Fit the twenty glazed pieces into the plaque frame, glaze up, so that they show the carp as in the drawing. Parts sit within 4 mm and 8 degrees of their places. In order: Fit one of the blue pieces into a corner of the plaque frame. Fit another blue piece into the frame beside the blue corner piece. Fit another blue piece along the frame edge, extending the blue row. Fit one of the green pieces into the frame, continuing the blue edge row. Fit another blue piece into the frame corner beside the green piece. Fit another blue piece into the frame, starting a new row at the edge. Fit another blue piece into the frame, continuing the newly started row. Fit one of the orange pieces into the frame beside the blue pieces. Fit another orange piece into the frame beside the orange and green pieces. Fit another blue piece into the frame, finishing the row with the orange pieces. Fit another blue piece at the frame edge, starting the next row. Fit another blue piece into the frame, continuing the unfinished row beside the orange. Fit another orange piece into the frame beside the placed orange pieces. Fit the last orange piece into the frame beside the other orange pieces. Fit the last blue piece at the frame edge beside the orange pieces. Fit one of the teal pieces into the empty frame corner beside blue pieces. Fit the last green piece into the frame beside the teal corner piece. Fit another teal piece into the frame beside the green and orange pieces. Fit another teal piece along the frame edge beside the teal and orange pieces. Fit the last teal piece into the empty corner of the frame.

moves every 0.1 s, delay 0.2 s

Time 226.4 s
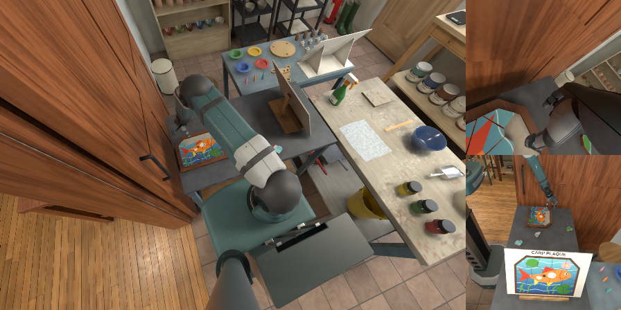C564 R429728398510599488439516578042t515508625i515587625m506543574e474599345

R526500545500523510500
R527501544501523511500
R527500544501523511500
R528500544502522512500
R527501543503522513500
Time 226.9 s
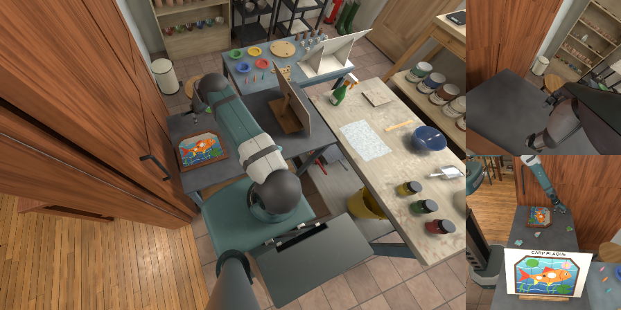C564 R442728423485598487477509597042t515508625i515586625m506543574e485605353

R527501542504521514500
R527501541505520515500
R524501536506518514500
R519501528506514511500
R512501518504509507500
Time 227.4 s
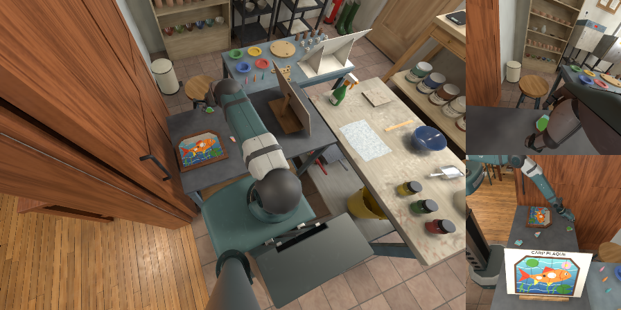C564 R455728446458591504515502599042t515508625i515586625m506543574e495615359

R505500508502504503500
hold
R501500500
hold
R501502500
R500509500e500509500
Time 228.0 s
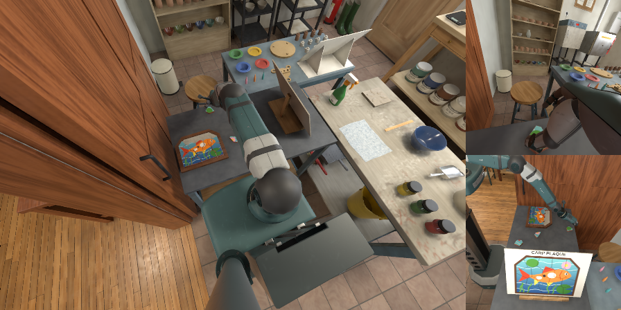C564 R458728453451586513526500597042t515508625i515586625m506543574e499621360

R500517500e500517500
R500522499500500500500e499521500
R500522500e500522500
R500520500e500520500
R500513500e500513500
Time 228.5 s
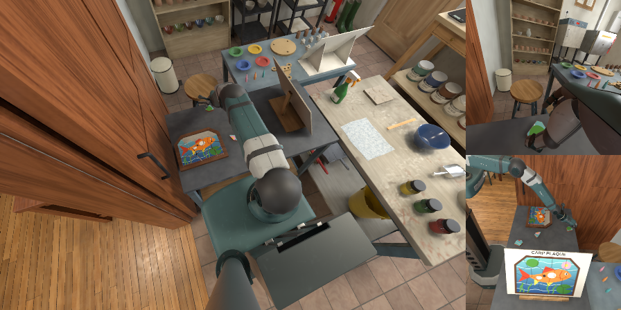C564 R458729453451586513526500597042t515508625i515586625m506543574e499621360

hold
hold
hold
hold
hold
